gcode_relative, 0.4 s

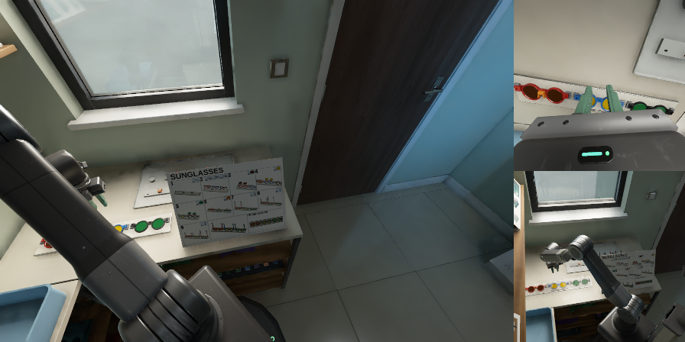R 677 30 96, 0 0 -100, -32 -95 0, 26. Base. Head -46 45. Camera -111 -58 777, 49 -51 -71, -72 -69 0

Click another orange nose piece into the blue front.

G91 G1 X-9.3 Y-68.6 Z-0.3 A0.0 B-0.3 C-40.5 S28.8
